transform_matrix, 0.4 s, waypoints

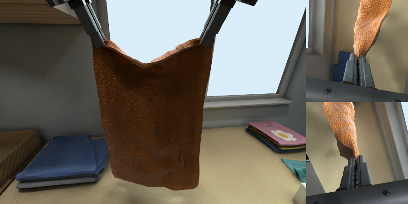R 457 -113 493, 33 26 -91, 94 -1 34, 4. L 458 113 492, 33 -26 -91, -94 1 -34, 4. Base. Head 0 22. Camera 133 -1 480, 93 0 -38, 0 -100 0
right matrix: -0.083 0.939 0.332 0.457 0.966 -0.006 0.259 -0.113 0.246 0.343 -0.907 0.493; gripper: 0.004
left matrix: -0.096 -0.940 0.328 0.458 -0.967 0.009 -0.256 0.113 0.238 -0.341 -0.909 0.492; gripper: 0.004
base: 0.000 0.000 0.000
head: -0.002 0.385

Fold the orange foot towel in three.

right matrix: -0.084 0.939 0.333 0.457 0.966 -0.006 0.259 -0.111 0.245 0.343 -0.907 0.493; gripper: 0.000
left matrix: -0.099 -0.939 0.328 0.458 -0.966 0.011 -0.258 0.115 0.239 -0.343 -0.909 0.492; gripper: 0.000
base: 0.001 0.000 -0.021
